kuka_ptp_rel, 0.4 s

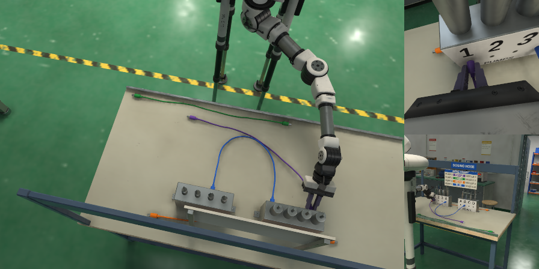R joints -55 89 93 47 79 44 11, 979 358 921, 70 -2 -72, 0 -100 3, 16. Torso joints 624. Base. Camera 1310 -18 2149, -40 -8 -91, -21 98 1

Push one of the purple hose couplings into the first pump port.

PTP_REL {A1 -1.46, A2 0.48, A3 0.62, A4 2.59, A5 0.73, A6 -0.41, A7 -1.83}
GRIP(0.3)
SET_base({forward 0.4, left 0.1, turn_left -0.02})
